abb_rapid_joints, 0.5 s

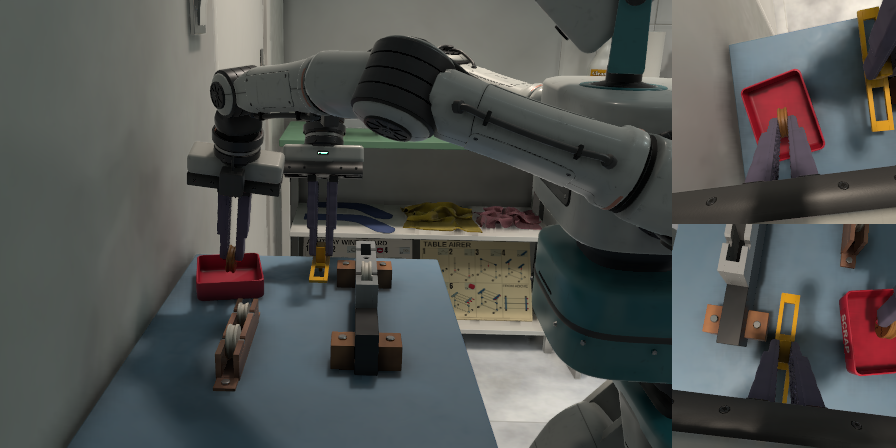R joints 108 50 -106 102 118 -69 -47, 458 -151 826, -2 39 -92, 100 5 0, 14. L joints 110 -3 -116 53 -52 65 -40, 586 -81 844, 13 -29 -95, -99 -7 -12, 12. Torso joints 196. Camera 354 884 1188, 7 -95 -29, -100 -8 1
T_ROB_R: MoveAbsJ [108.4,50.3,-106.2,101.9,117.6,-69.4,-47.0], vmax, fine, tool0;
T_ROB_R: g_MoveTo 13.7;
T_ROB_L: MoveAbsJ [110.3,-2.9,-115.9,53.1,-52.1,64.7,-39.7], vmax, fine, tool0;
T_ROB_L: g_MoveTo 11.5;
Set_torso [195.6];

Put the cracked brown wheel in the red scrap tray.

T_ROB_R: g_MoveTo 0.0;
T_ROB_L: MoveAbsJ [108.6,-2.7,-116.7,54.2,-53.1,62.6,-39.3], vmax, fine, tool0;
T_ROB_L: g_MoveTo 24.5;
